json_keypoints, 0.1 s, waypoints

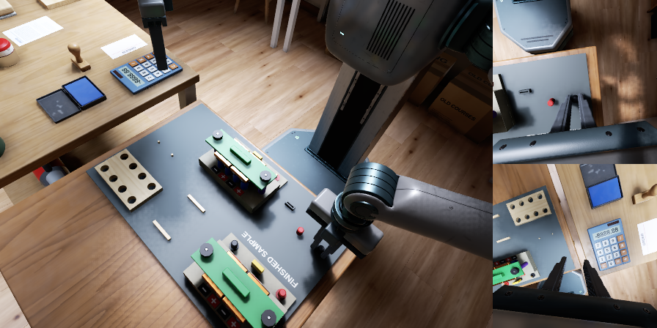R 524 -318 196, 0 0 -100, -42 -91 0, 42. L 513 251 27, 0 0 -100, -4 100 0, 17. Camera 825 264 662, -44 -37 -82, -73 68 8
{"right": {"points": [524.0, -318.0, 316.2, 536.8, -289.5, 196.3, 510.5, -345.6, 196.2]}, "left": {"points": [512.9, 250.6, 147.0, 512.0, 269.1, 27.0, 513.4, 232.0, 27.0]}}

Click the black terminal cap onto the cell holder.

{"right": {"points": [524.4, -318.0, 315.7, 537.3, -290.1, 195.7, 510.9, -346.1, 195.8]}, "left": {"points": [512.3, 251.0, 147.9, 512.2, 260.8, 27.8, 512.8, 240.8, 27.9]}}
